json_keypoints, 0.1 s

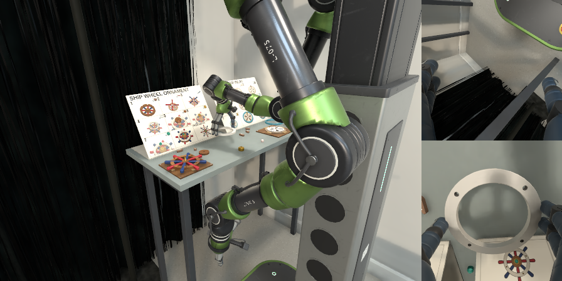R 526 -200 866, 1 1 -100, -1 100 1, 114, tips 0 -64 145, 12 66 146, -12 66 146. L 177 138 618, 34 -60 -72, -17 71 -68, 126, tips 0 75 145, 12 -74 147, -12 -74 147. Base. Camera -269 586 1225, 71 -62 -35, -67 -74 -4
{"right": {"points": [525.0, -200.6, 986.4, 527.0, -266.7, 866.1, 525.1, -133.2, 866.8], "thumb": [0.0, -64.3, 145.1], "index": [11.5, 66.2, 146.2], "middle": [-11.5, 66.4, 146.5]}, "left": {"points": [136.0, 209.9, 704.6, 164.2, 189.6, 568.5, 189.7, 85.4, 667.7], "thumb": [0.0, 75.2, 145.4], "index": [11.5, -74.1, 146.5], "middle": [-11.5, -74.1, 146.5]}, "base": [0.0, 0.0, 0.000]}

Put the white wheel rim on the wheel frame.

{"right": {"points": [511.6, -146.8, 994.8, 525.5, -203.8, 874.5, 499.2, -88.0, 875.1], "thumb": [0.0, -48.7, 147.3], "index": [11.5, 52.2, 149.0], "middle": [-11.5, 53.4, 149.2]}, "left": {"points": [136.1, 210.0, 704.5, 164.3, 189.7, 568.4, 189.8, 85.5, 667.6]}, "base": [0.1, 0.0, 0.000]}
